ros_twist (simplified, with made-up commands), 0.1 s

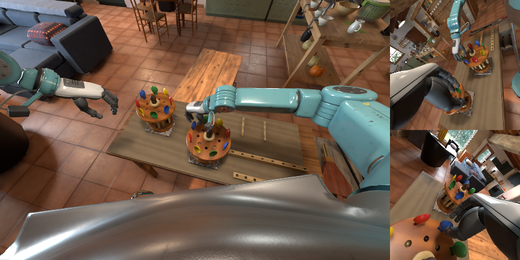R 442 -51 275, 2 2 -100, 69 73 3, 24, tips 15 27 125, 21 66 126, 3 67 126. L 408 249 425, 0 0 -100, -39 92 0, 28, tips 15 -25 125, 22 -68 126, 4 -68 125. Base. Camera 87 -9 781, 52 -7 -85, -13 -99 0

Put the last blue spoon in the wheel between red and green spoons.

right_twist: {linear: {x: -0.143, y: 0.008, z: 0.088}, angular: {x: 0.00, y: -0.02, z: 0.36}}
right_gripper: {position: 0.036}
right_thumb: {thumb_x: 0.000, thumb_y: 0.000, thumb_z: 0.000}
right_index: {index_x: 0.000, index_y: 0.000, index_z: 0.000}
right_middle: {middle_x: 0.010, middle_y: -0.006, middle_z: -0.001}
left_twist: {linear: {x: 0.000, y: 0.000, z: 0.000}, angular: {x: 0.00, y: 0.00, z: 0.00}}
left_gripper: {position: 0.028}
left_thumb: {thumb_x: 0.000, thumb_y: 0.000, thumb_z: 0.000}
left_index: {index_x: 0.000, index_y: 0.000, index_z: 0.000}
left_middle: {middle_x: 0.000, middle_y: 0.000, middle_z: 0.000}
cmd_vel: {linear: {x: 0.000, y: 0.000}, angular: {z: 0.00}}
